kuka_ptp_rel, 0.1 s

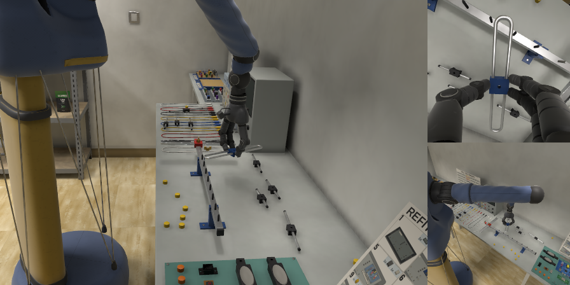R joints 35 99 -71 116 -54 -9 26, 374 -697 139, -1 -1 -100, 18 98 -1, 34, tips 0 -28 176, 15 29 178, -15 29 178. Torso joints 899. Base. Camera -588 -1599 676, 64 67 -37, 74 -67 6

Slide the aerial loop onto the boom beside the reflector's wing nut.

PTP_REL {A1 0.23, A2 -0.38, A3 0.73, A4 2.86, A5 -1.59, A6 -1.26, A7 8.62}
GRIP(19.1)
